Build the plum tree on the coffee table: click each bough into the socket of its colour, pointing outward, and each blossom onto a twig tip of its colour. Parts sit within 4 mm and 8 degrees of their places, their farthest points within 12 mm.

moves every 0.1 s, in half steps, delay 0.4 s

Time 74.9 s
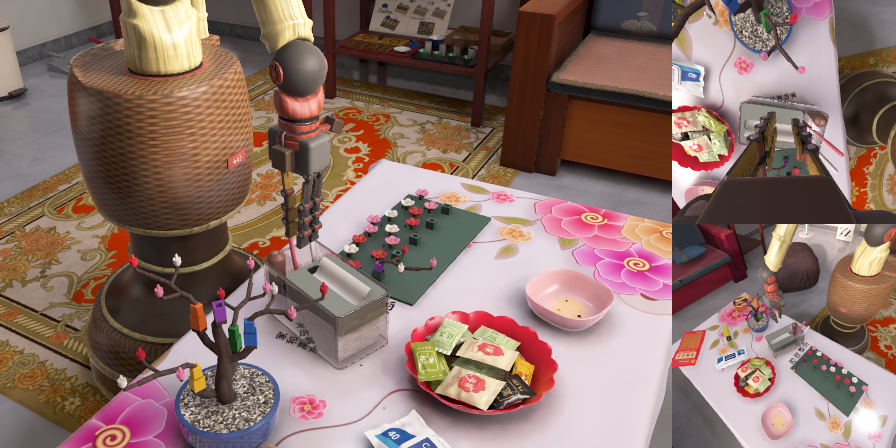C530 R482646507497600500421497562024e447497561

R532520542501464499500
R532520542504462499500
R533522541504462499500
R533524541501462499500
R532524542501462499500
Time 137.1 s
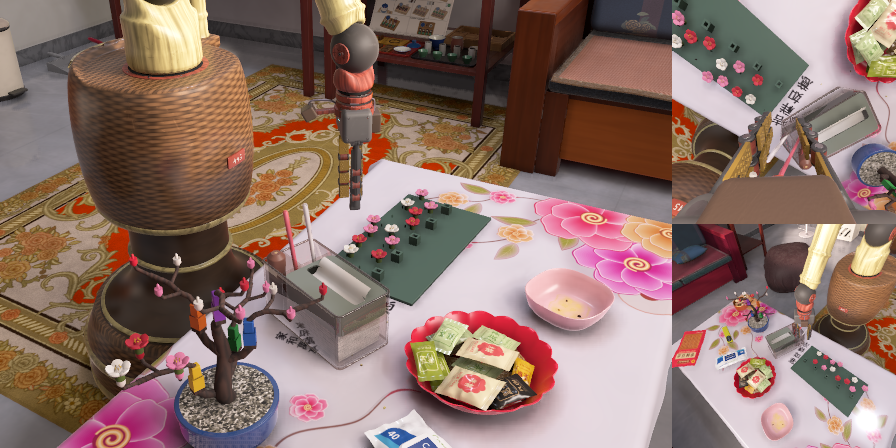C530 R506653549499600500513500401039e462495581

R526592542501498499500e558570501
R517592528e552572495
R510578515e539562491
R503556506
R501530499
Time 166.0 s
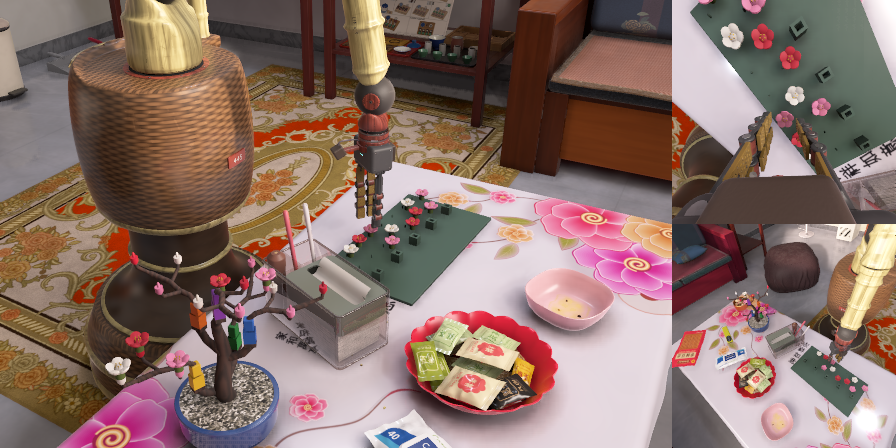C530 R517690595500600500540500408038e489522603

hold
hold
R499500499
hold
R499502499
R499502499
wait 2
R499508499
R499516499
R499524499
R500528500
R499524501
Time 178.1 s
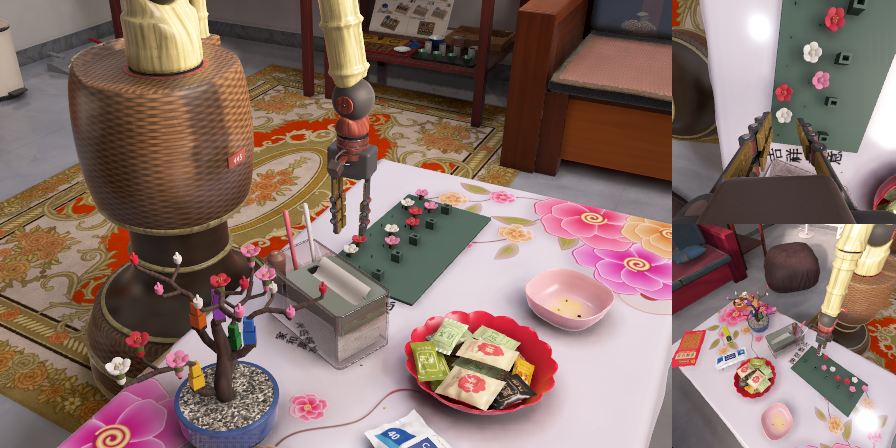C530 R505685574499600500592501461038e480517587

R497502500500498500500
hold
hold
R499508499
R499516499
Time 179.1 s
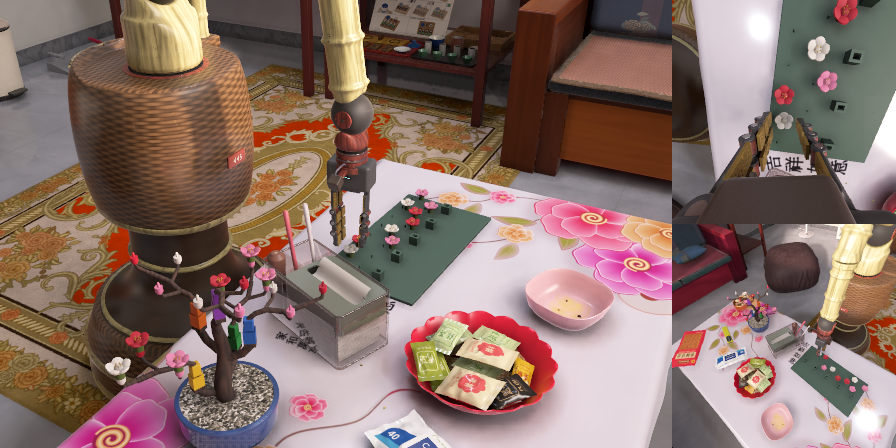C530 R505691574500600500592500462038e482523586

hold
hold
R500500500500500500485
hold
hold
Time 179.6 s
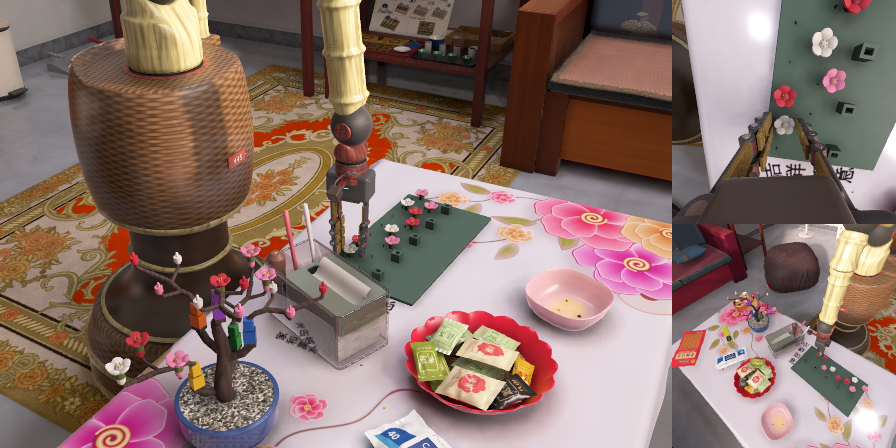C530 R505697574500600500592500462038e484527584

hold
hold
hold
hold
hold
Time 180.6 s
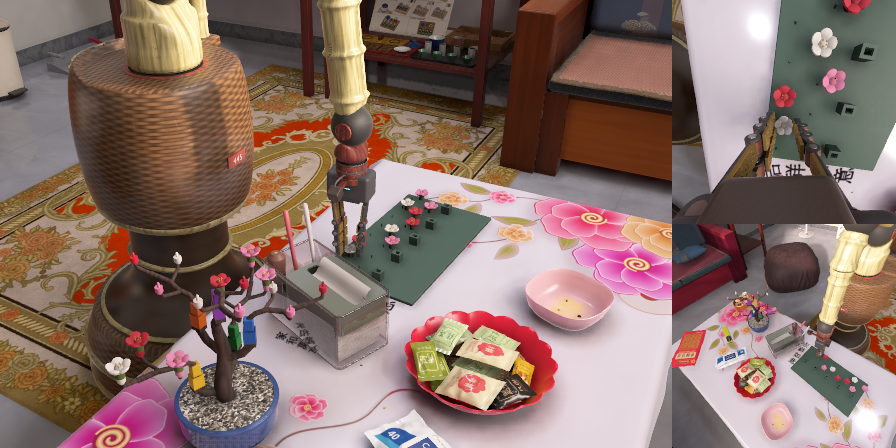C530 R505697574500600500592500462027e484527585

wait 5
R499502499
hold
hold
R499490499
R499472499
R499444496
R498420493
R497404489
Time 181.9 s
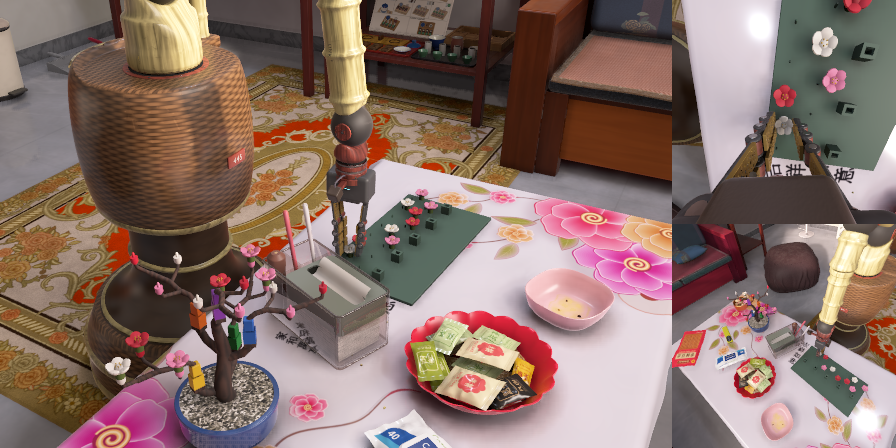C530 R505697574499600500592501462026e484527584

R493400482
R491400472
R488404461
R485408449
R484414439500500500500
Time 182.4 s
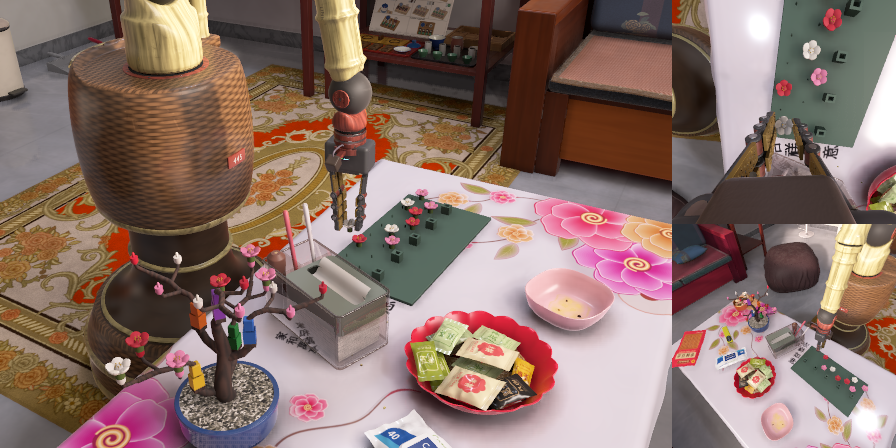C530 R504677572500600500592500462026e477512587

R481422431
R476430424
R475438417
R473444413
R473450407
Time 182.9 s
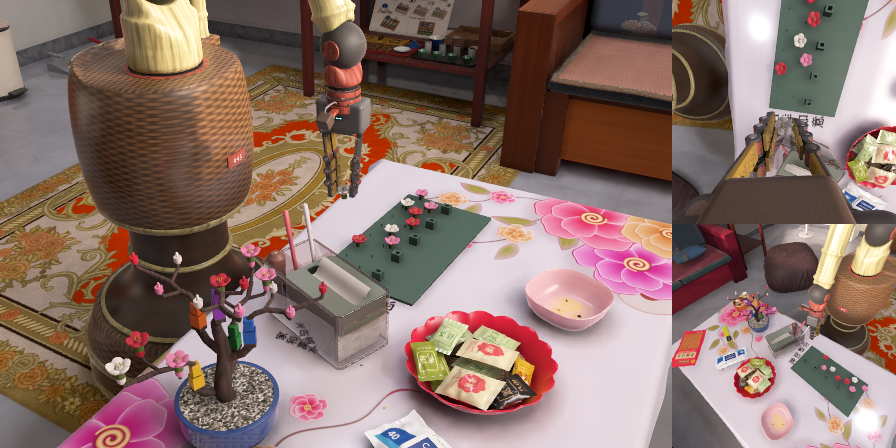C530 R500651559501600500592499462026e461493587

R473456404500500500500
R470464404
R470468401
R470474401
R472478400
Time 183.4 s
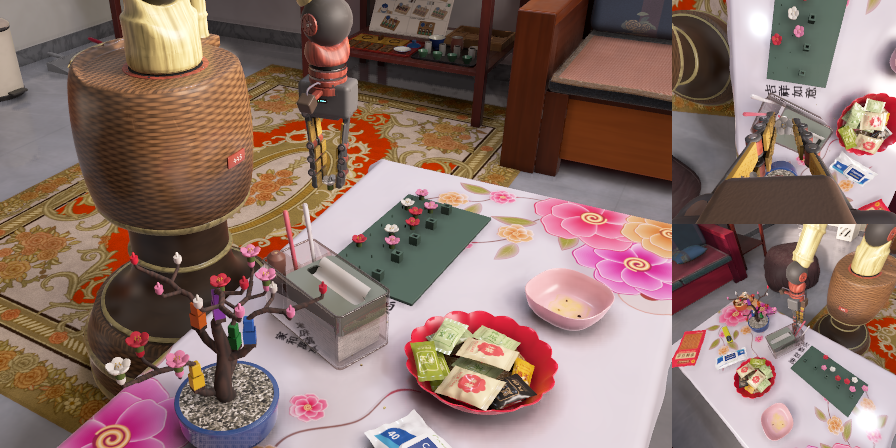C530 R493635536500600500592500462026e449485582

R469482400
R469482400
R470486401
R472488400
R469492400
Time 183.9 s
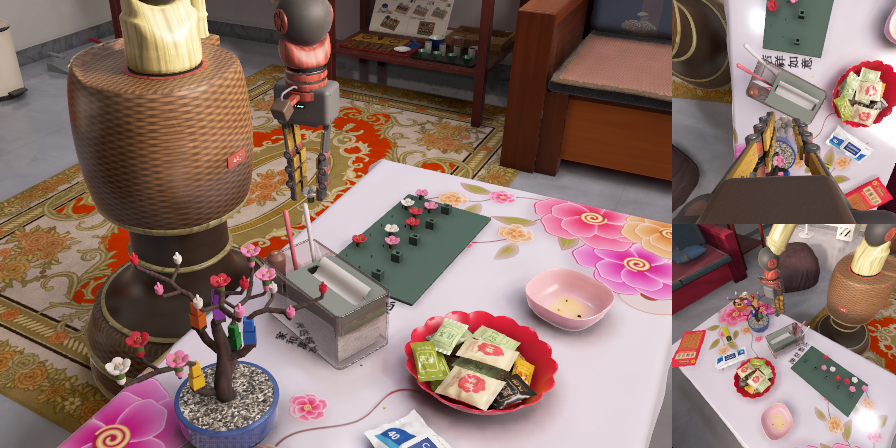C530 R485627509500600501592500462026e443486571

R470496401
R475502414
R478506431
R485512458
R493516482
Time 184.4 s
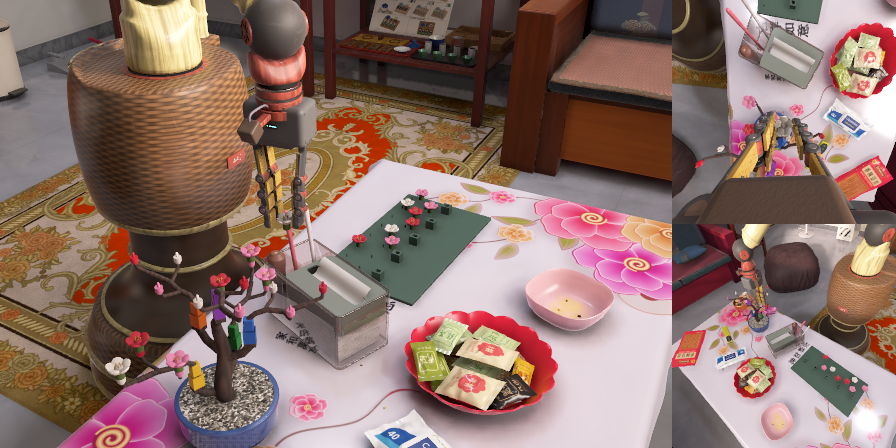C530 R477624481500600501592500462026e440493557

R499512496
R500506500
hold
hold
hold
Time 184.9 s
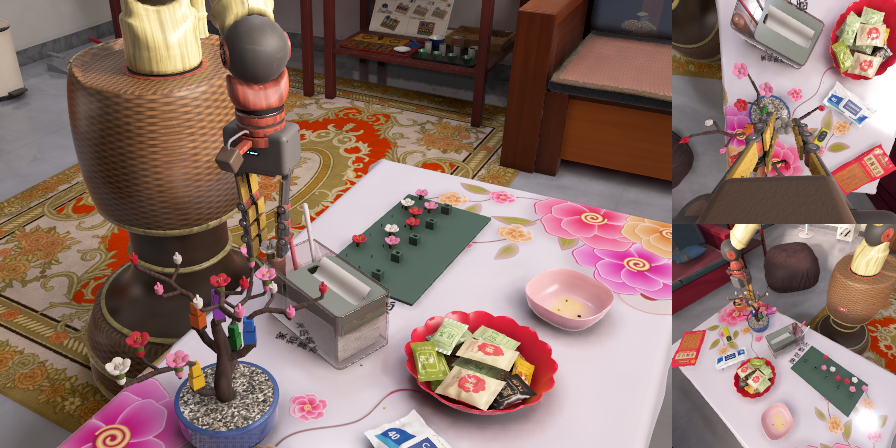C530 R473626467500600500592500462026e438501548

hold
hold
R500498506
hold
hold
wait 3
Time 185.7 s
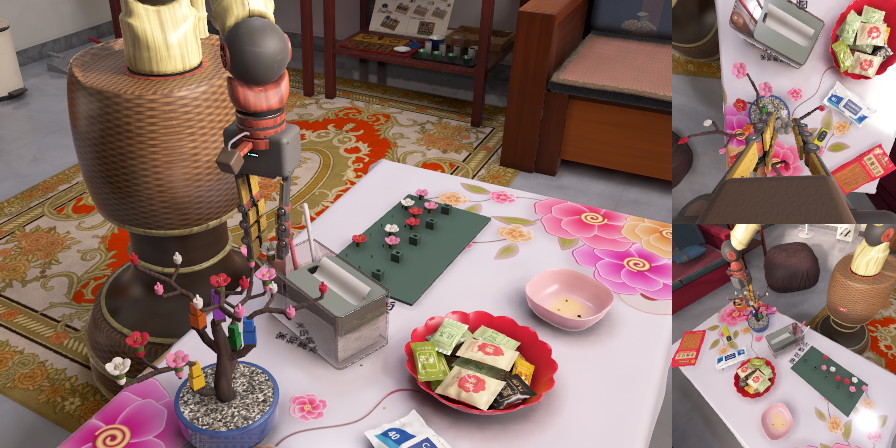C530 R473627467500600500592500462026e438501547

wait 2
R499512501
R499526501
R499540501
R499542501
R499536501
R500524503
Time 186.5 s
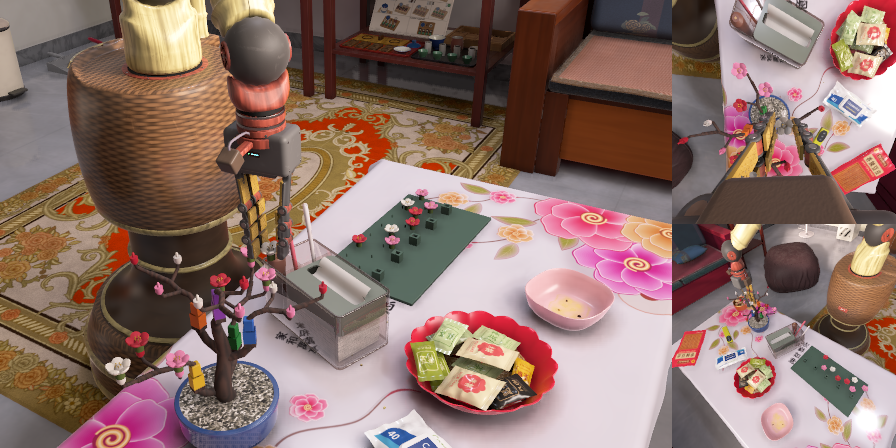C530 R473627467500600500592500462026e439502547

R499522504
R497524506
R499520504
R497520506
R497522506
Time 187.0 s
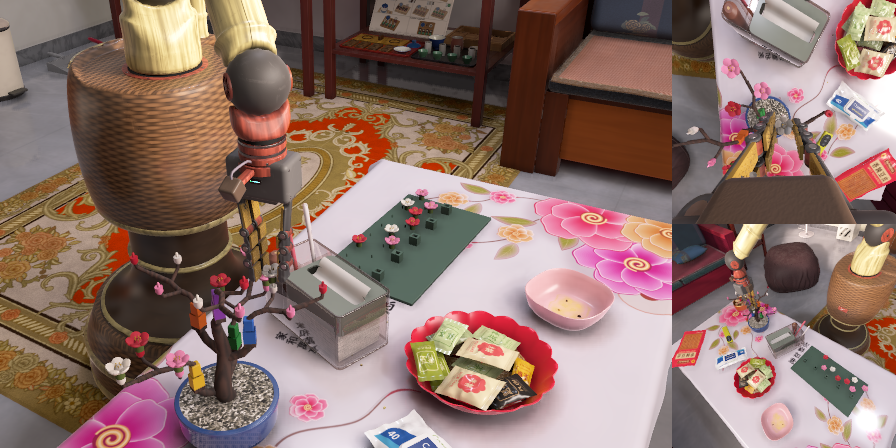C530 R473637467500600500592500462026e440507544

hold
R499516504
R497508503
R499502501
R499494501
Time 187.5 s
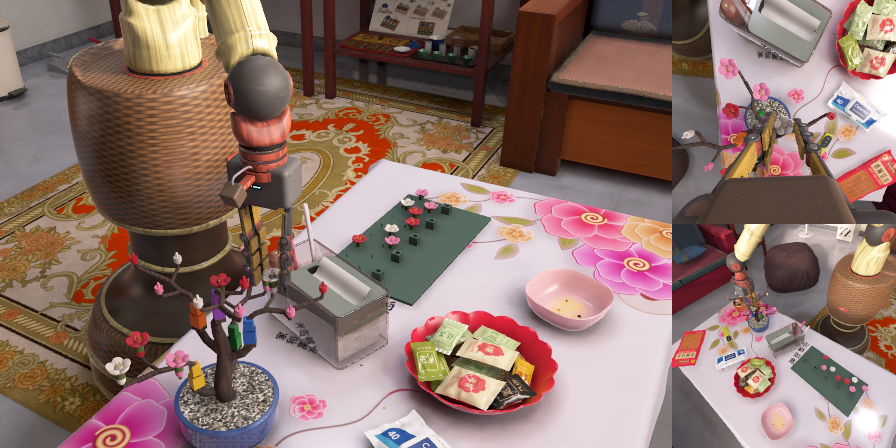C530 R473639467500600500592500462028e440508543

hold
hold
R499494501499498499510
R499494501499498499509
R501494501500500500500
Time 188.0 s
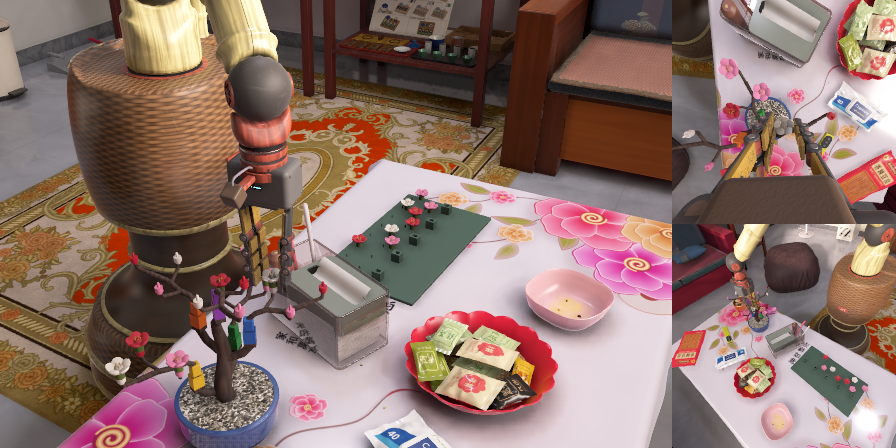C530 R473639467500600500592500462029e440508544

hold
hold
R497502503
R497496503
R499482501
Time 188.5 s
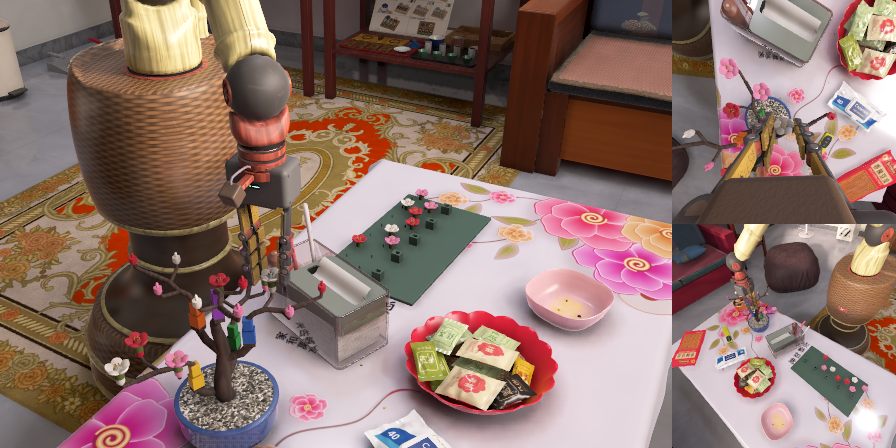C530 R473638467500600500592500462031e440507544

R504474513
R513478532500498500500
R525488558500496500500
R536496580500494500500
R544502596500494500500
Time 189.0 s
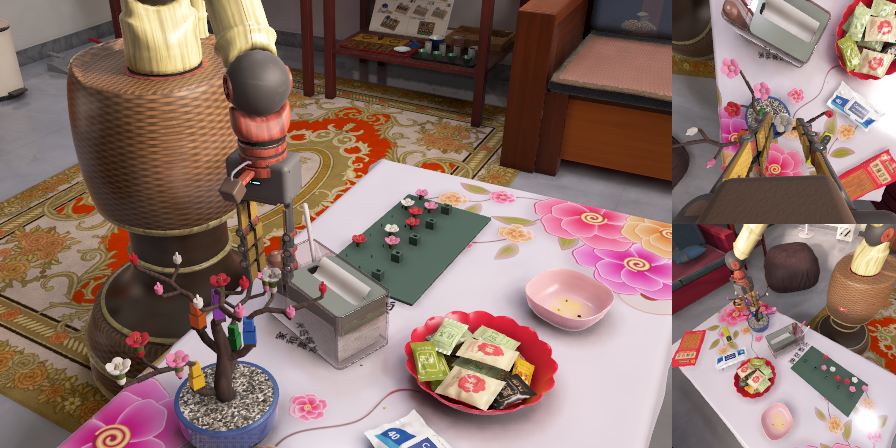C530 R473636467500600500592500462039e440506545

R544506601500494500500
R544508601500492500500
R545510603501492499500
R545512603503494500500
R545514600503494500500
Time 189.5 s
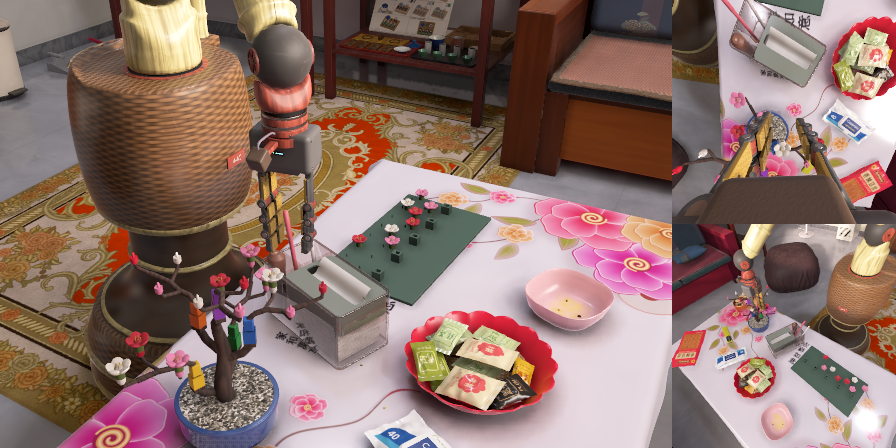C530 R481633483500600499594500466039e443498555

R547518601501492499500
R547520601501492499500
R545522600500494500500
R544524598500494500500
R544528598501492499500
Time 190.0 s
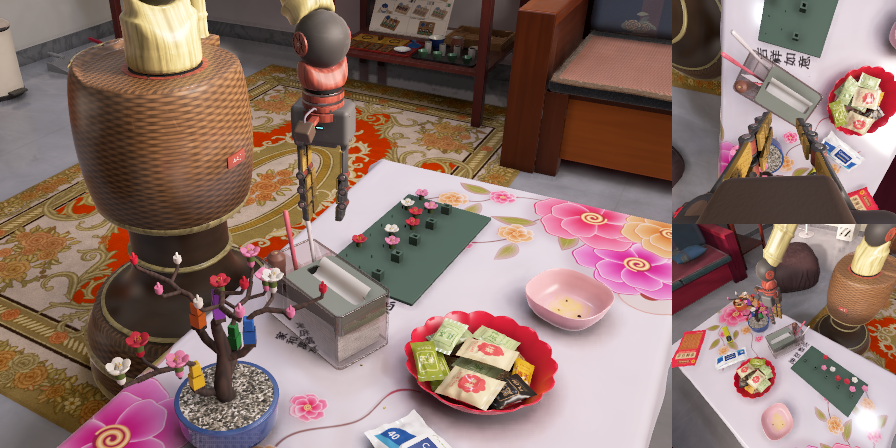C530 R493636510500600500596500472039e450492568

R544532598503492500500
R542536597503494500500
R542540594501494499500
R539546591501492499500
R539552589501492499500
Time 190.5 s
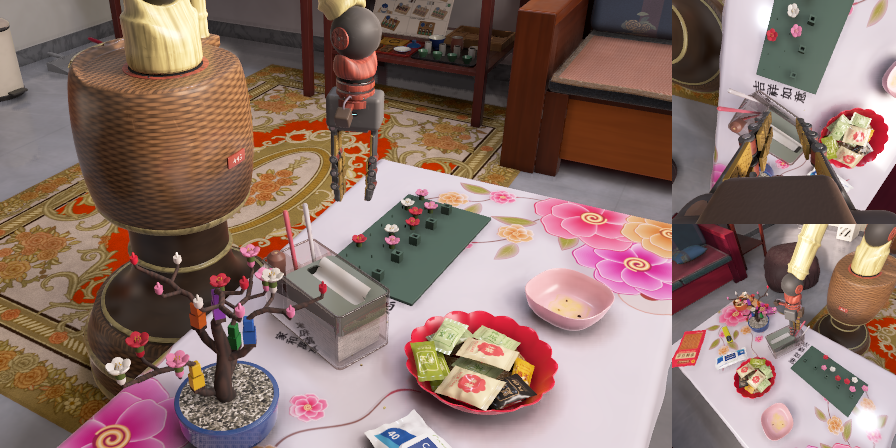C530 R506642538500600499598500479039e458492580

R539562583501494499500
R534572577501494499500
R529582567501494499500
R526590556501492499500
R518596542501492499500
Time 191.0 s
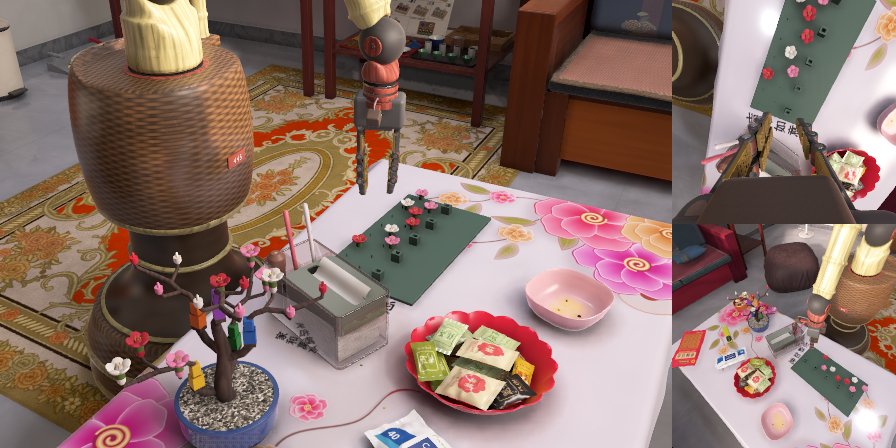C530 R518653563499600499599500485039e470497590

R510598527500494497500
R504584513500496497500
R501560504
R500534500
R499516499
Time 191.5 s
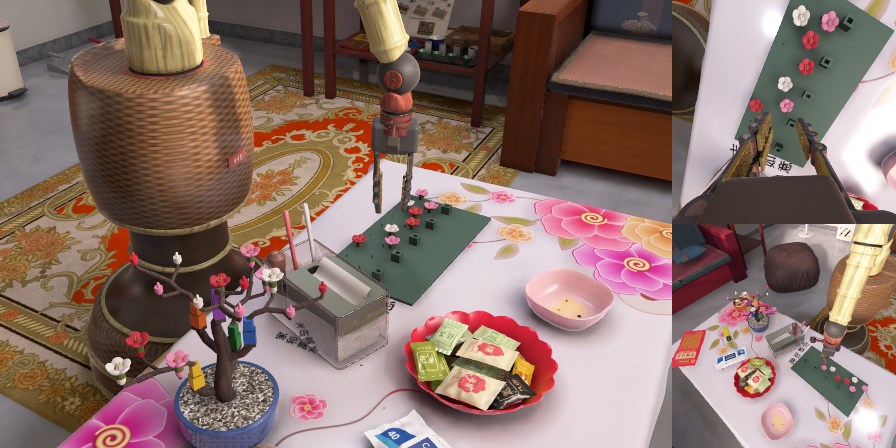C530 R527676581499600500600501492039e485514596

hold
hold
hold
hold
hold
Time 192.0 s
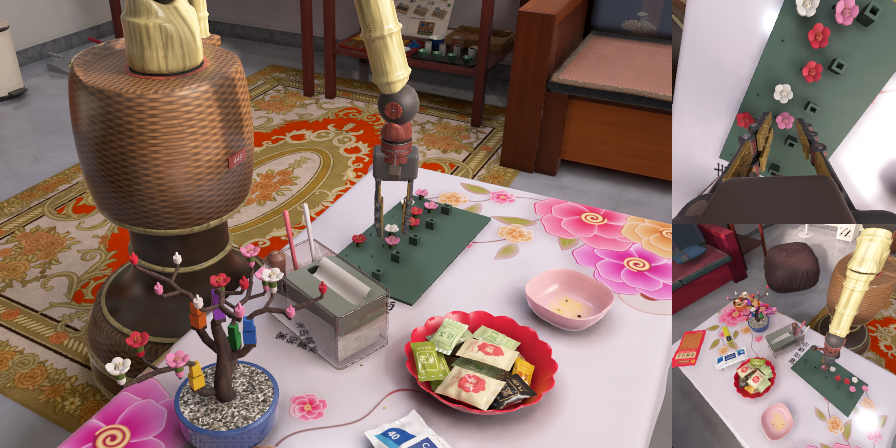C530 R528690583500600500600500494039e491525596

R499502496
Re510496490
hold
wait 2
R500514500
R501528499
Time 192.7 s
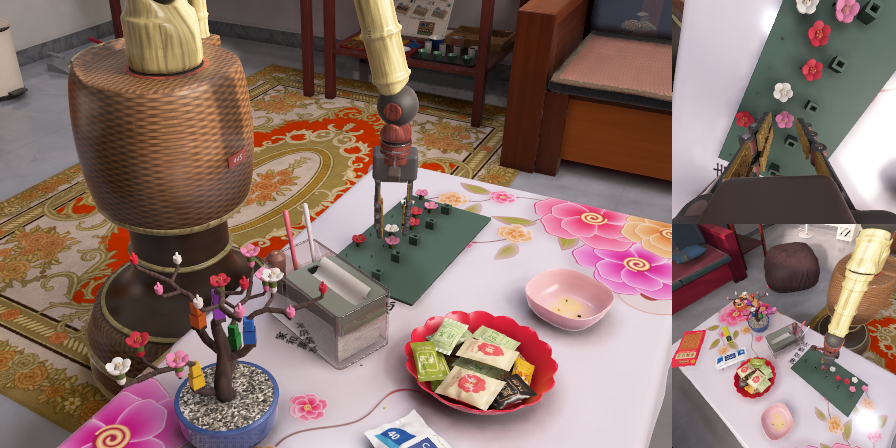C530 R528690582500600500600500494039e491525595

R499534499
R499528499
R499516499
hold
hold
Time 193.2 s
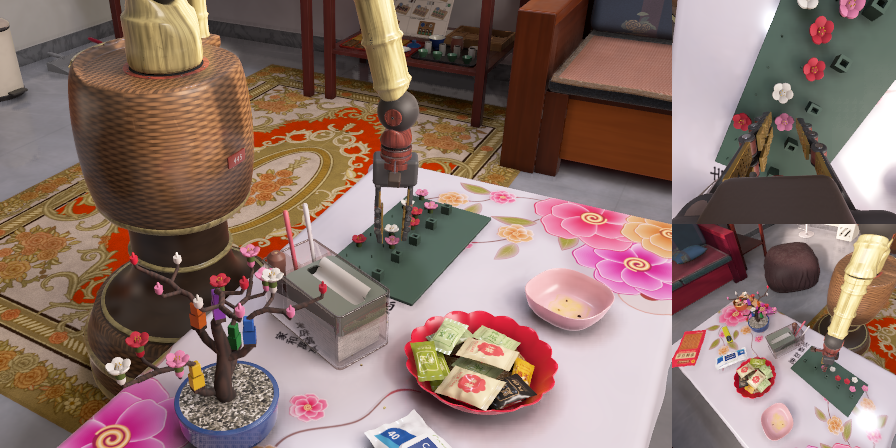C530 R528694582500600500600500494039e493528595

R497502500501500499485
hold
R497502500500500500500
hold
R500500500
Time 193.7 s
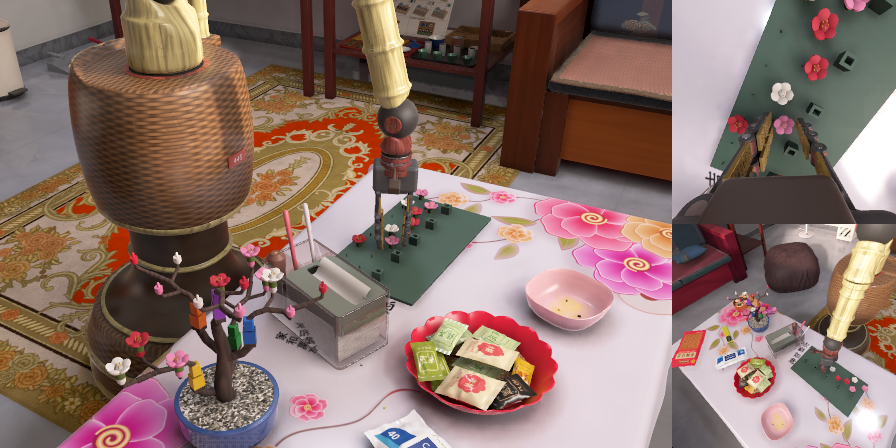C530 R528696582500600500600500494039e494531594

hold
hold
hold
R497488500
R497472497500500500496
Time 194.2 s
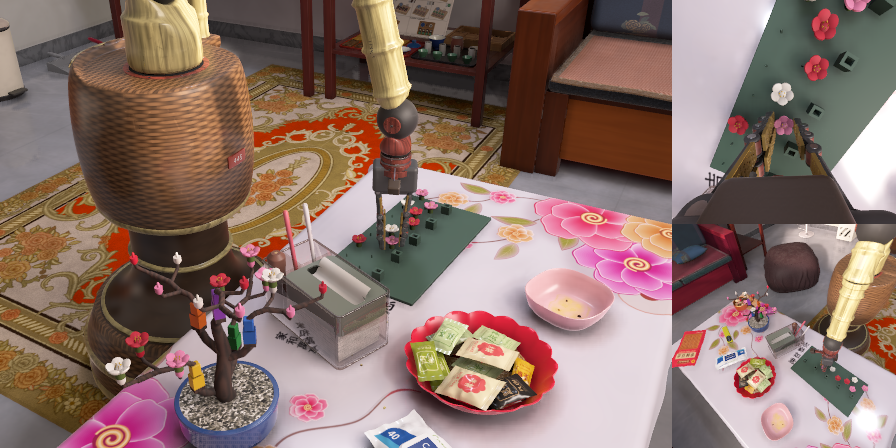C530 R528697582500600500600500494028e494531594

R494456483
R488448466
R479444444
R472442425
R469444417
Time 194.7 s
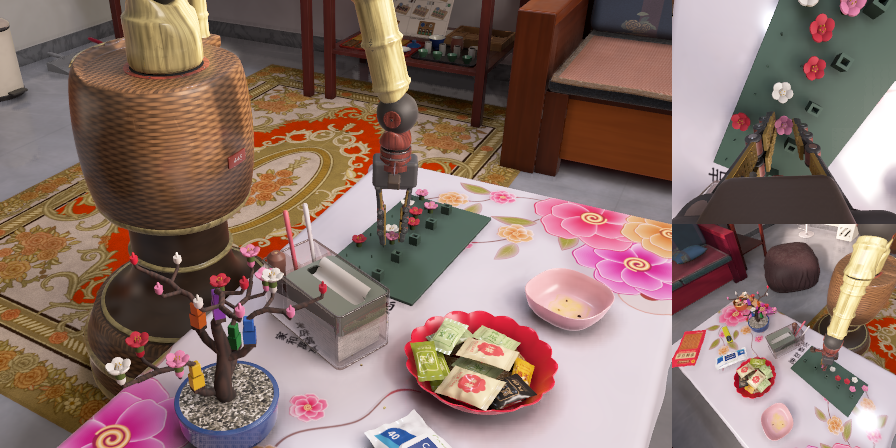C530 R528692581500600500600500494027e493528594

R470446413
R468450413
R468450410
R468452410
R468452410
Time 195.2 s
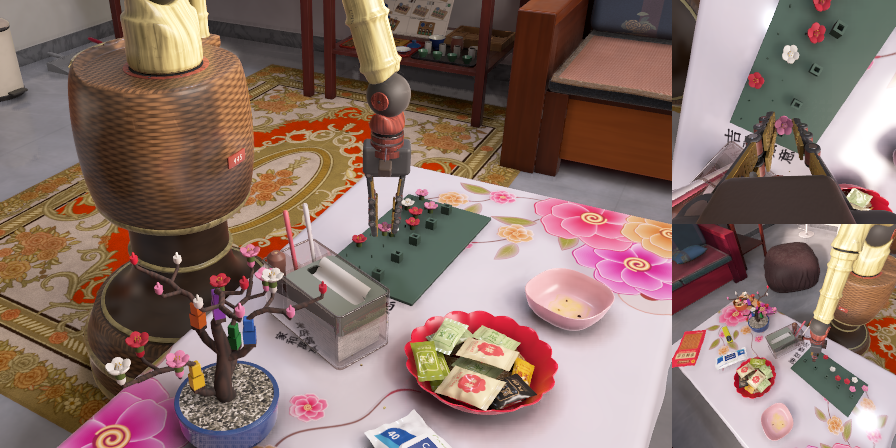C530 R521677563500600500600500494027e483516585

R468454410500500500500
R466454409
R466456409
R469454409
R468456410
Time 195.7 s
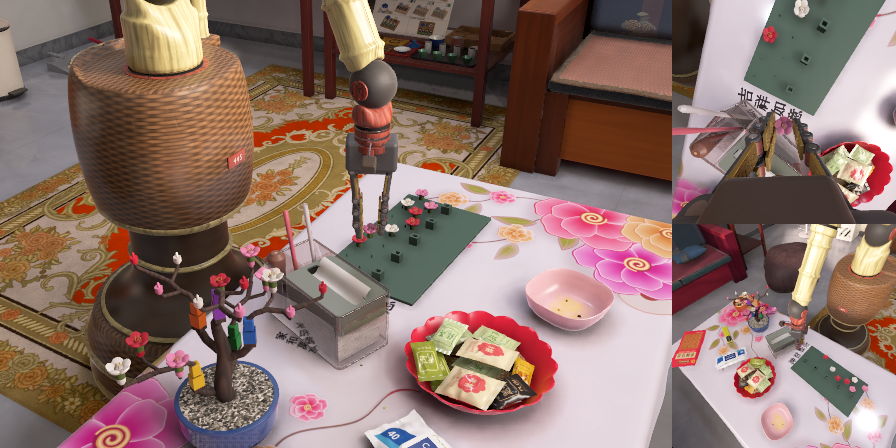C530 R512663539500600500600500494027e471507574

R468456410
R468456410
R468456410
R468458410
R468458410
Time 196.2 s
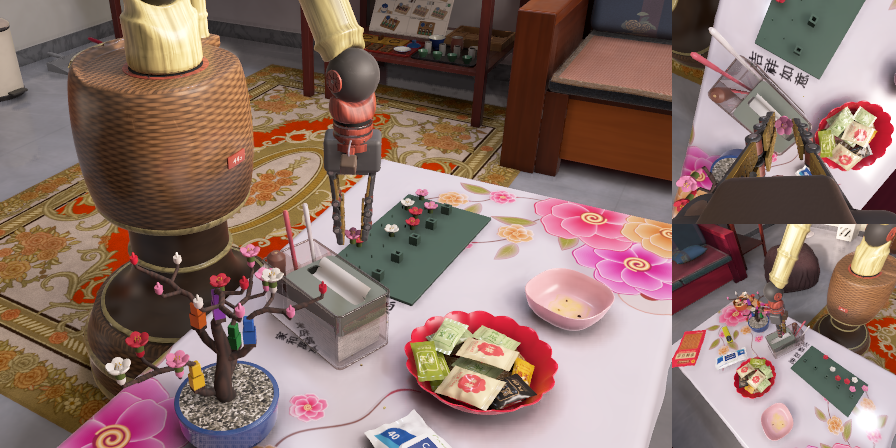C530 R503650514500600501600500493027e460502565

R468458410
R468458410
R466458409
R466460409499498499500
R468462410
